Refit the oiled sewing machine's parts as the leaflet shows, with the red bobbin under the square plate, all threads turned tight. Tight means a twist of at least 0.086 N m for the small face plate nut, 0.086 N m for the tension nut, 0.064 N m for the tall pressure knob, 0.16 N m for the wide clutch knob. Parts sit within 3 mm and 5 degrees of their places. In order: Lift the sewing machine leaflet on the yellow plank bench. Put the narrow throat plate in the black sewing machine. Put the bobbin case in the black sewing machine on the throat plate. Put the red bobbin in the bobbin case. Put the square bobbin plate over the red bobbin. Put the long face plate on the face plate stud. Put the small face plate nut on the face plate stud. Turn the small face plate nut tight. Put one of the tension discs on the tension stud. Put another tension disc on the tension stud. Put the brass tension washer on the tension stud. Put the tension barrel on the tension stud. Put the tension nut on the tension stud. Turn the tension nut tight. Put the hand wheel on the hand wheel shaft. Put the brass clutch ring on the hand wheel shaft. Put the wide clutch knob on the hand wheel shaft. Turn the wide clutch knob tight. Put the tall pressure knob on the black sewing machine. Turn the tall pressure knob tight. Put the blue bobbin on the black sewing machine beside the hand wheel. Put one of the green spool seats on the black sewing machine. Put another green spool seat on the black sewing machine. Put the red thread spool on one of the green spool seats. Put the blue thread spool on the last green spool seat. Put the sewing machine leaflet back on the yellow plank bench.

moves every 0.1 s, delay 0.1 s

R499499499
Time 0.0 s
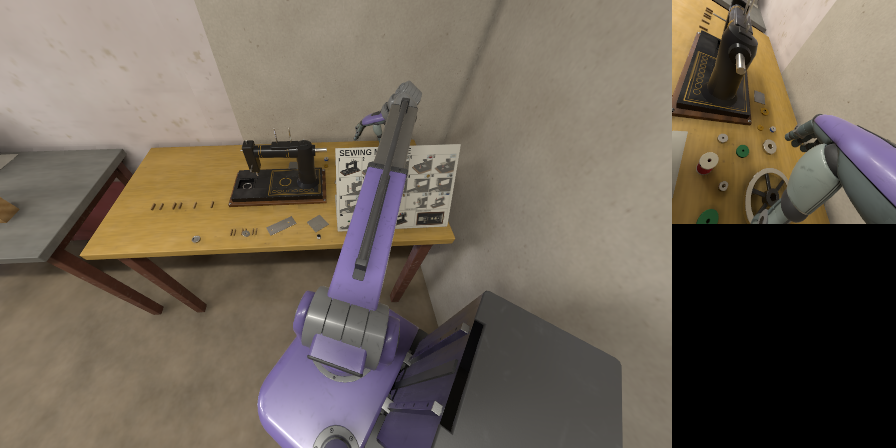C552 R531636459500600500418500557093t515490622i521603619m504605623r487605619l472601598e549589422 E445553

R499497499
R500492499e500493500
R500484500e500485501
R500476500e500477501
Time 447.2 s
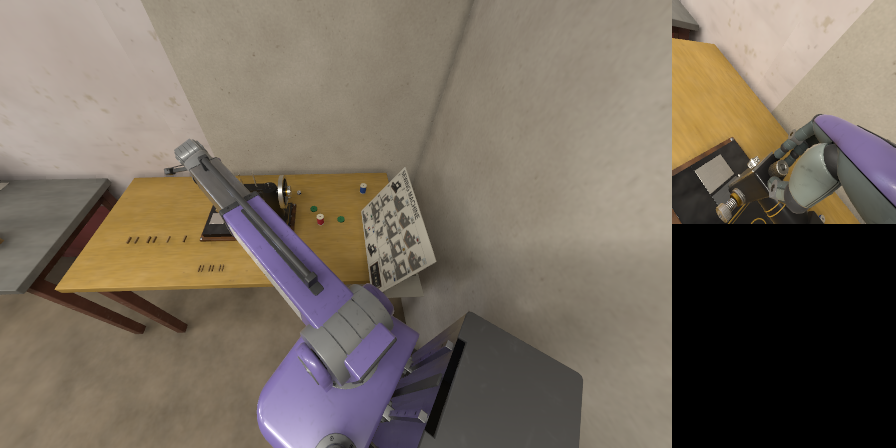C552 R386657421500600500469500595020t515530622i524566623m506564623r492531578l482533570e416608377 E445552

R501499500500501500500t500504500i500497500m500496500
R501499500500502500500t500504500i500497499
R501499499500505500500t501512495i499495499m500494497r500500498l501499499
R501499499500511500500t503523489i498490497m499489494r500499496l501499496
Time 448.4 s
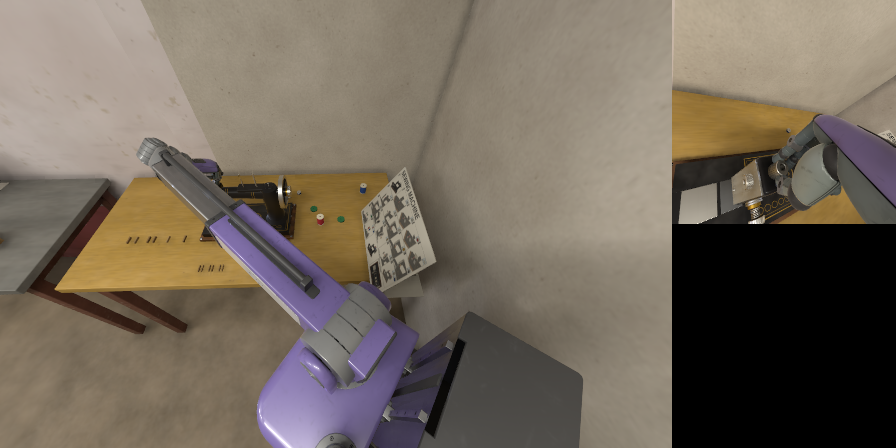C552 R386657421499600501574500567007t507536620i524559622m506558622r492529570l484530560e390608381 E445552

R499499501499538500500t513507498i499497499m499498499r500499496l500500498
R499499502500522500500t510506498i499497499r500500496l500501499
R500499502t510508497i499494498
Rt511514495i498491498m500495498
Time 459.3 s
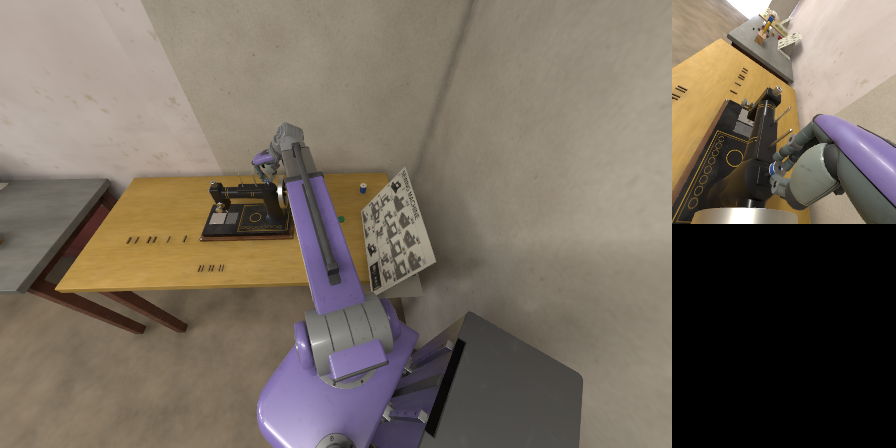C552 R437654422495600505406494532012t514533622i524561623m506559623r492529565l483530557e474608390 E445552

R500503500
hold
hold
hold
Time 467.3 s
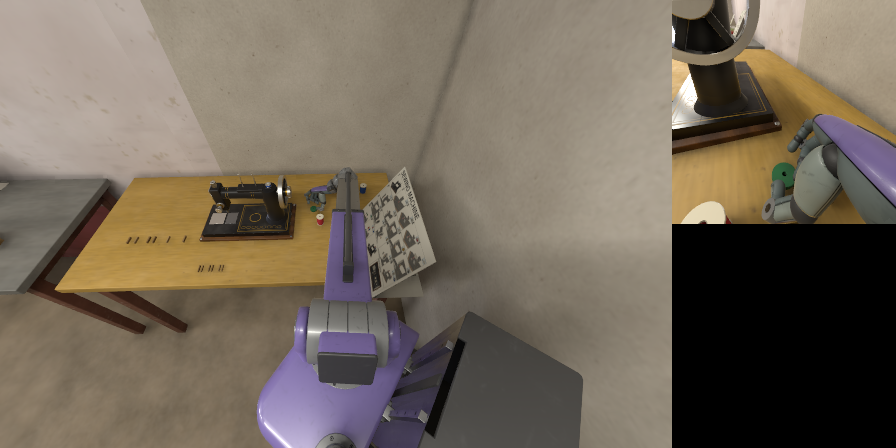C553 R474714439468585458422501562021t516520606i517576605m506536587r491531578l482532570e513665422 E445552

R500506499
R501512499
R501514499
R501511499
R500507499
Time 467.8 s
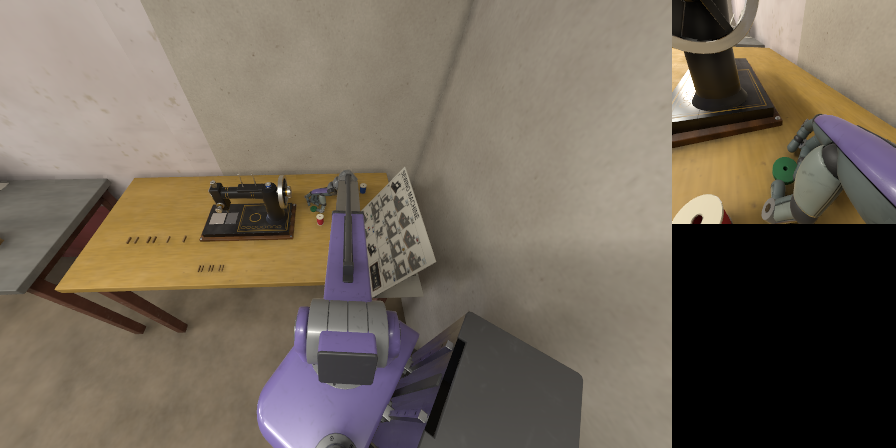C553 R475718439468585458422501562021t516520606i517576605m506536587r491531578l482532570e513669422 E445552

hold
Ri500500501
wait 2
Rt500503499i500498501
Rt500504499i500494501
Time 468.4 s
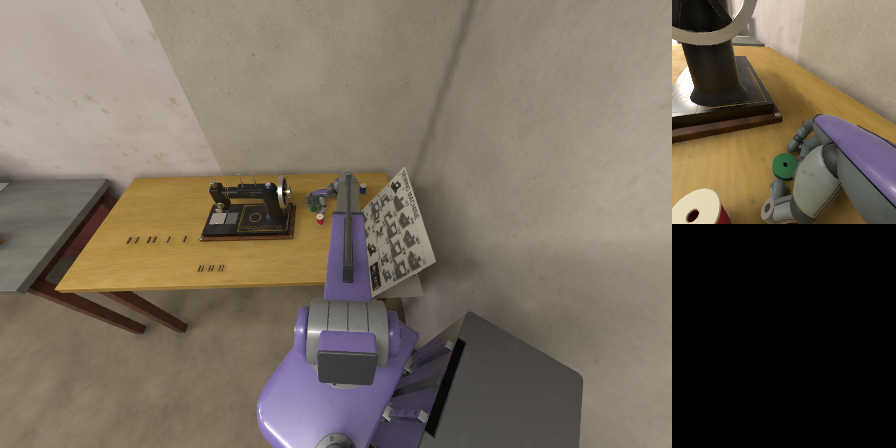C552 R475719439468585458422501562021t517520605i517576605m506536587r491531578l482532570e513670422 E445552

Rt500504499i500491501
Rt500504499i500496500
Ri500495500
Rt500502499i500497499m500500499r500500499
R500501499t501505499i501493498m500498496r500499496l501500497
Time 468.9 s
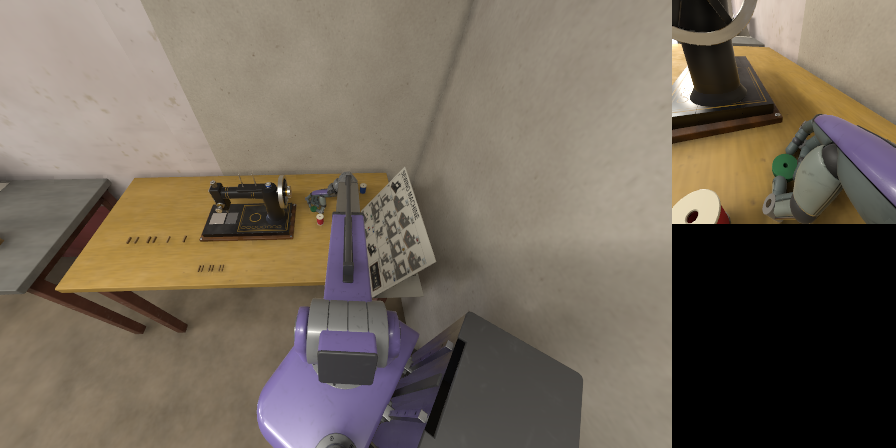C552 R475719439468585458422501562014t517524604i517570605m506536587r491531578l482532570e513670422 E445552

Rt501509497i502490496l502499496
R500499499m500498496r500499496
R500496499t500510497i501490497m500498496r500499496l502499496
R500493499t500509497i501492497m500498496r500499496l501499496
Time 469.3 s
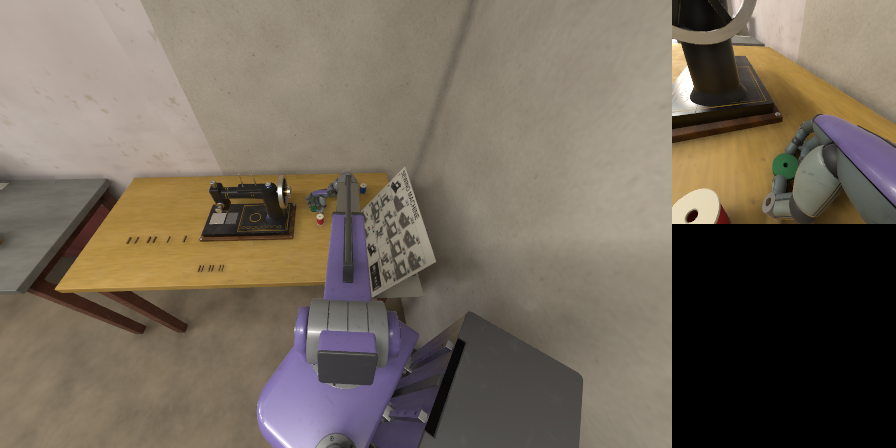C553 R475719439468585458422501562012t518525604i518569604m506534583r492530575l483531566e513670422 E445552

R500490499t500505498i500495499m501499496r500499496l501499496
R500488499500499500500t500504498i500497500m501499496r500499496l501500497
R500487499m500499496r500499496l501500498
R500489500m500499496r500499496l500500498
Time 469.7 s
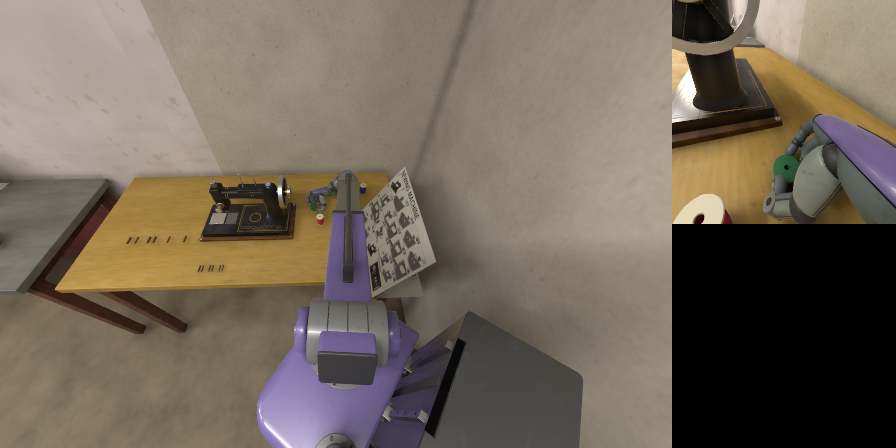C553 R475716439468585458422501562010t517525605i518568605m507532578r492529571l484530561e513667422 E445552

R500491499i501496498m500500497r500499496l500501499
hold
Rm500501498r500500497l500501499
R500499500
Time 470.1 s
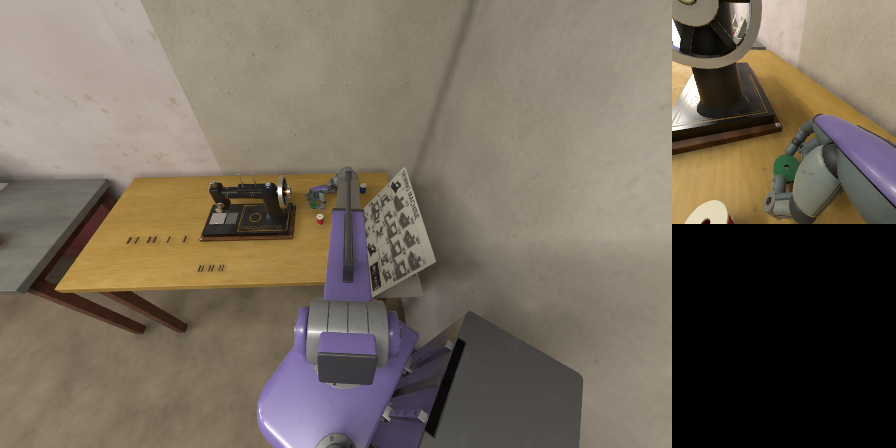C553 R475713439468585458421501562010t517525605i518568605m507532573r492528567l483531559e513664422 E445552

hold
hold
R498488500499502499500
R496475503499505498500
R488463510497515493500
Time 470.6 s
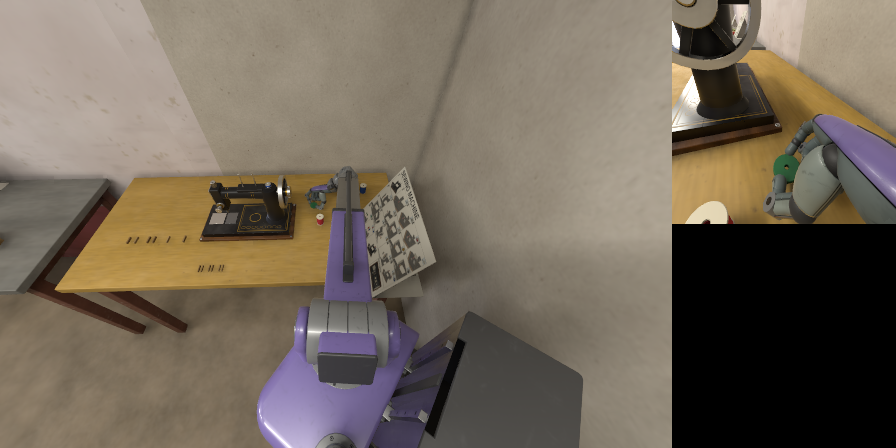C553 R475711439468585457422502562010t517525605i518568605m507532572r492528566l483531558e513663422 E445552

R480459518495526489500
R473457523494534487500t500504498m500500499r500501498
R470456524494538487500t500505497i501494498
R469458521495540487500t500506497r500501498l501500500
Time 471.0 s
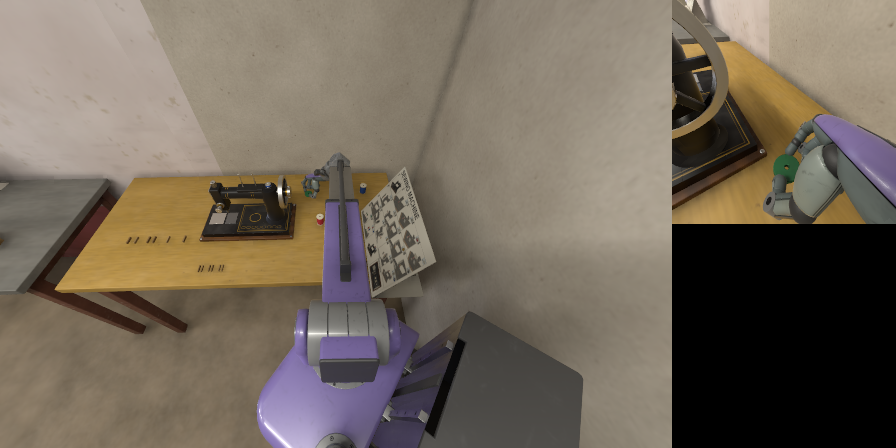C553 R468696446467586462445515582010t517525605i518568605m507533572r492528566l483531558e503646419 E445552

R469459518495540487500t500507496i501492497m500500499r500500498
R469461513496539488500t500508496i501491497
R468461508497539488500t500509496i501491496m500500499
R467462498498540490500
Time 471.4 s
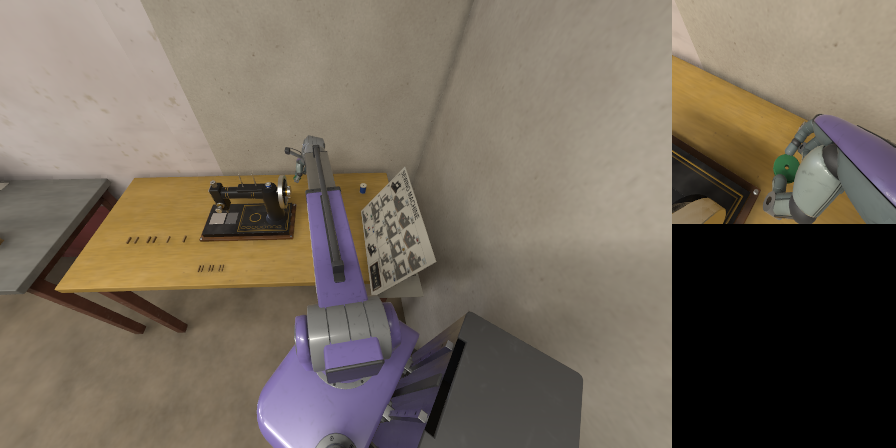C553 R456680454465590473497528596010t517526604i518568605m507533571r492529565l483531557e483627416 E445552

R467462490499541491500
R467463481501541493500
R467464475502541494500
R467465469504541495500
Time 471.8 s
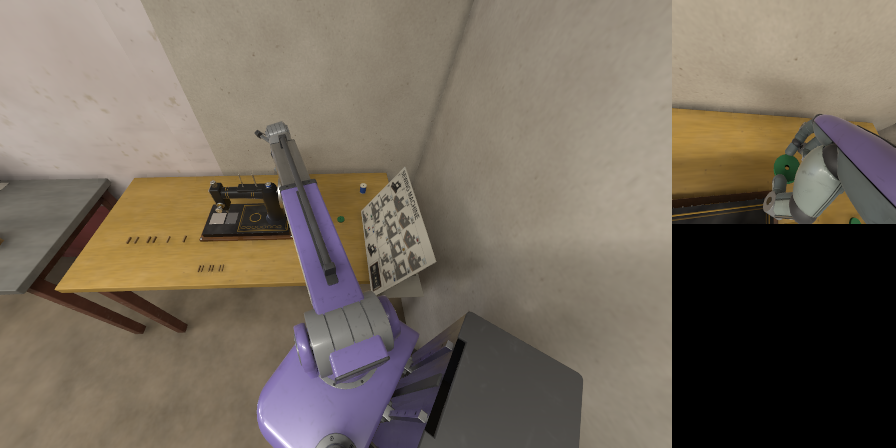C553 R444666452466593491551527582009t517526605i518567604m507533570r492529564l483531557e458613408 E445552

R467466467506540496500
R466466465508540498500
R466469465509540498500
R466471465510540498500
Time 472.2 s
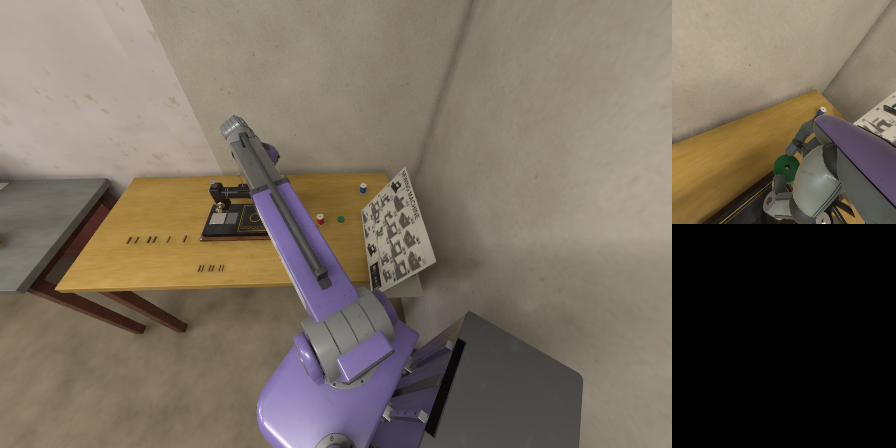C553 R431652441472595517588518545009t517526605i518567604m507533570r492529564l483531557e435603395 E445552

R467474466512539498500
R468477467513537497500
R472484469513532497500
R480499478509523498500
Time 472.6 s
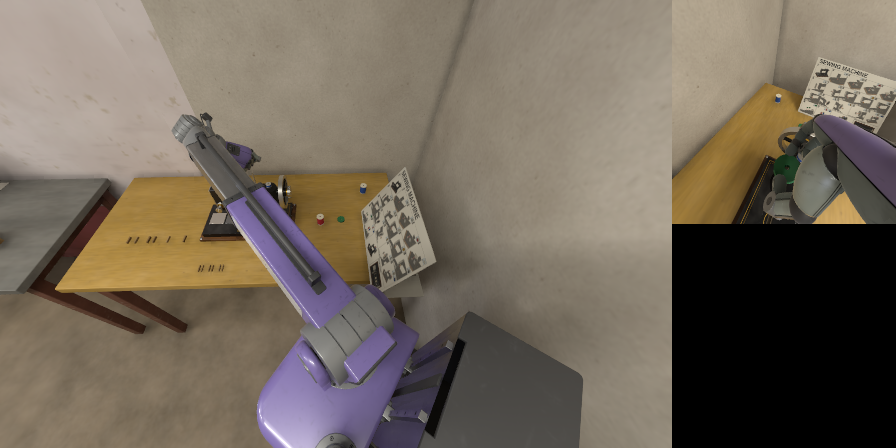C552 R418641429490590543599513497009t517526605i518567604m507533570r492529564l483531557e412598386 E445552

R490512487505513499500
R497513496
R500506499t500507496i501495499r499500498
Rt500504497i500498501
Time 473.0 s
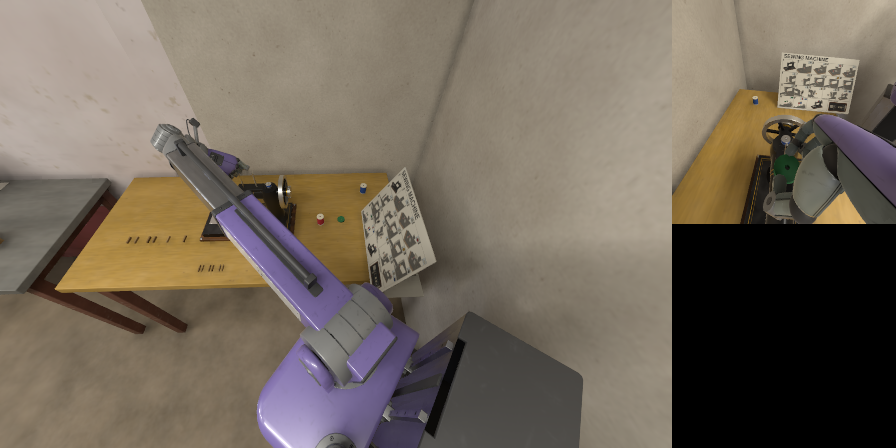C552 R413643423502585552596512476009t517526605i518567604m507533570r492529564l483531557e402601383 E445552

R501500499
Rm500500501r500501499
Ri501495498
hold
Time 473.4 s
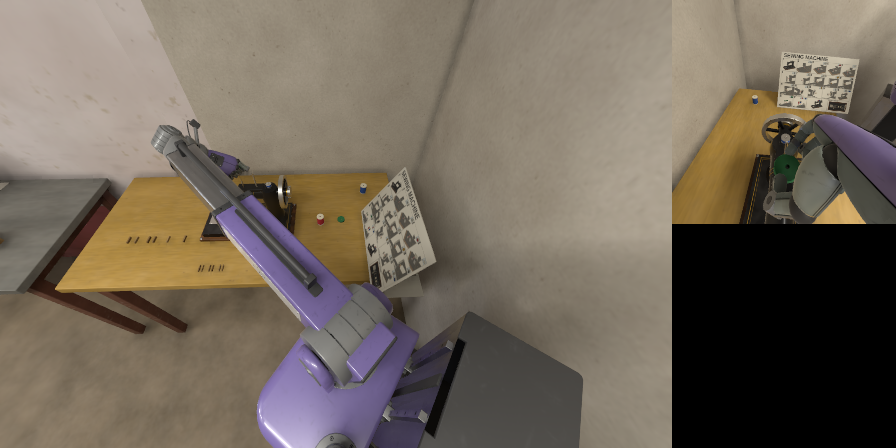C552 R413644423502586552596512476010t517526604i517570606m507533570r492529564l483531557e402602383 E445552

R502499500
hold
R502499500
hold
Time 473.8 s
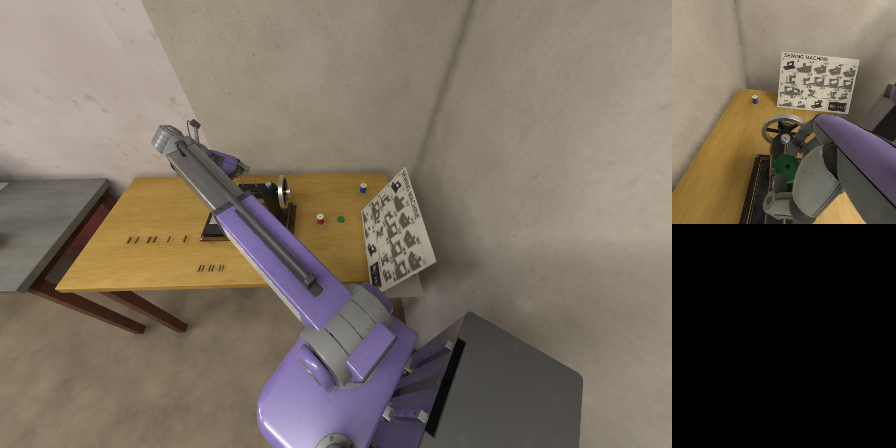C552 R413644423502586551596512476010t517526604i518569606m507532571r492529564l483531557e402602383 E445552

hold
R501505500
R501511500
R501512500
R501508500
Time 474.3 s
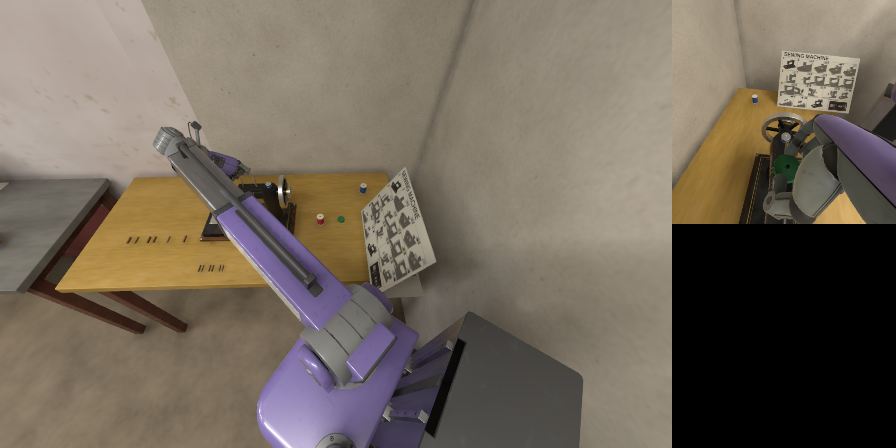C552 R413646423502586551596512476010t517526604i518569606m507532571r492529564l483531557e402604383 E445552

hold
R501501499
hold
hold
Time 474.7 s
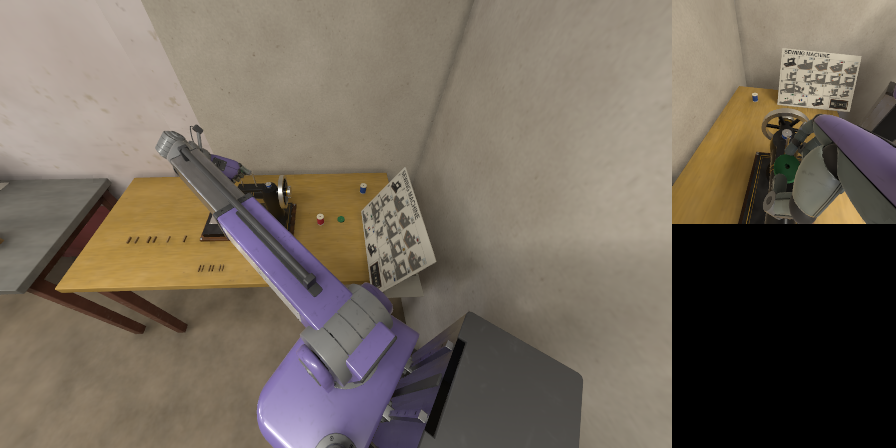C552 R413648423502586552596512476010t517526604i518569606m507532571r492529564l483531557e402606383 E445552

hold
R501510500
R501521500
R501529500
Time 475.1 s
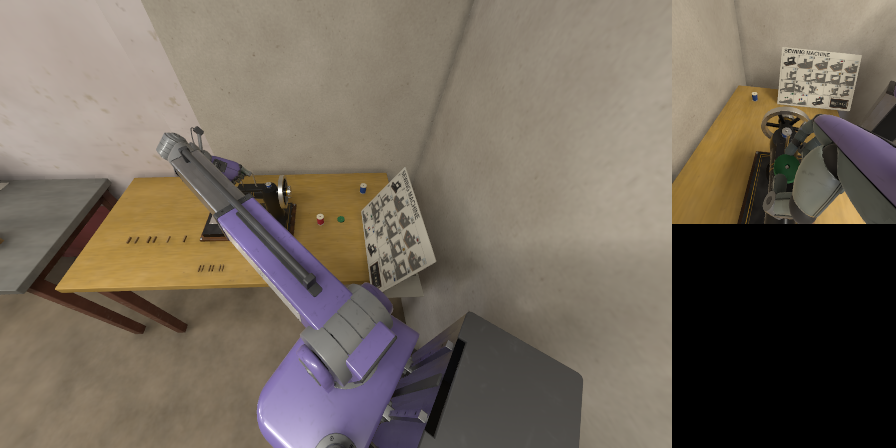C552 R413651423502586551596512476010t517526604i518569606m507532571r492529564l483531557e402607383 E445552

R501530500
R501526499t499503499i501495498l500500502
R501518499
R501509500
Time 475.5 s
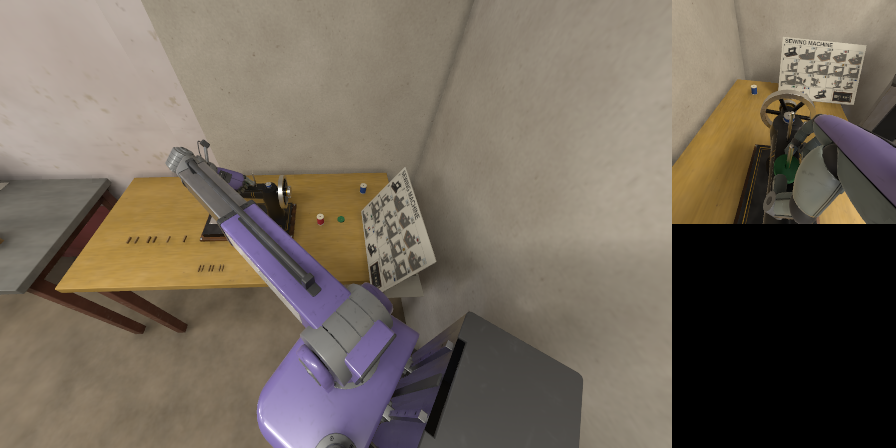C552 R413662423502586552596512476010t517526604i518569605m507532571r492529565l483531557e402617383 E445552

hold
R501501500t500504498l501500500
Rt500505498i500494498
Rt500506498m500500499
